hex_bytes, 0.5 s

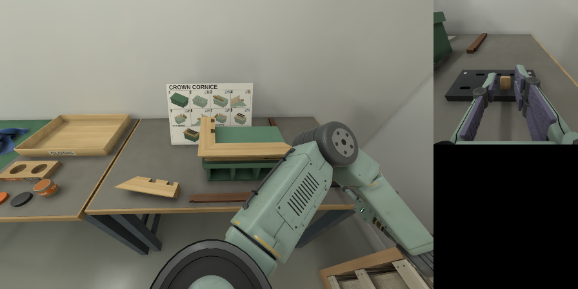R 487 494 313, -2 24 97, 100 0 2, 27. Base. Camera 1351, 0 69 72, 100 0 0

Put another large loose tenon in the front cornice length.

7E37FC90E7F68007E3C55800800800
